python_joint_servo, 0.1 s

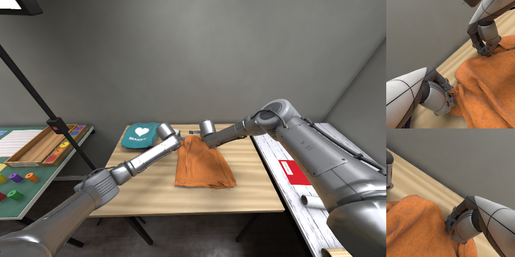R joints 83 25 -121 69 47 -40 109, 797 -91 15, 2 -1 -100, 99 -14 2, 0, tips 19 49 131, 24 62 135, 7 60 134, -11 58 131. L joints 45 20 -49 74 21 -61 45, 766 84 18, 2 0 -100, -98 18 -2, 0, tips 18 -48 131, 25 -63 135, 6 -57 133, -11 -57 132. Torso joints 747. Base. Camera 142 -2 675, 76 -2 -65, -3 -100 0
right.servo_j([1.444, 0.434, -2.117, 1.209, 0.812, -0.694, 1.910])
right.gripper.move(0.000)
right.move_thumb(0.019, 0.049, 0.131)
right.move_index(0.024, 0.062, 0.135)
right.move_middle(0.007, 0.060, 0.134)
right.move_ring(-0.011, 0.058, 0.131)
left.servo_j([0.789, 0.356, -0.862, 1.286, 0.367, -1.057, 0.783])
left.gripper.move(0.000)
left.move_thumb(0.018, -0.048, 0.131)
left.move_index(0.025, -0.063, 0.135)
left.move_middle(0.006, -0.057, 0.133)
left.move_ring(-0.011, -0.057, 0.132)
torso.move(0.747)
base.move(0.000, 0.000, 0.000)

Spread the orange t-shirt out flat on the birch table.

right.servo_j([1.442, 0.432, -2.118, 1.205, 0.815, -0.693, 1.907])
right.move_thumb(0.019, 0.061, 0.126)
right.move_index(0.023, 0.050, 0.130)
right.move_middle(0.007, 0.057, 0.132)
left.move_thumb(0.019, -0.061, 0.125)
left.move_index(0.023, -0.049, 0.130)
left.move_middle(0.006, -0.054, 0.132)
left.move_ring(-0.011, -0.055, 0.132)
